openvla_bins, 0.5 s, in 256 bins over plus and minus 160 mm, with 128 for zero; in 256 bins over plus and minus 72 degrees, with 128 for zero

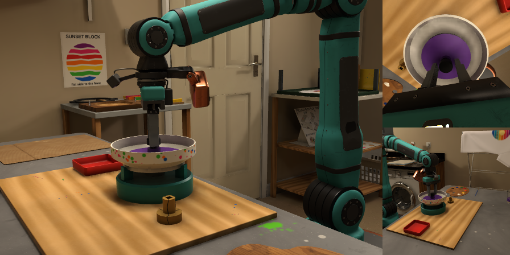R -86 26 897, 1 98 17, -16 -17 97, 41. Camera 316, -2 -98 -18

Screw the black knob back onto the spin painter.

128 128 127 128 128 128 62
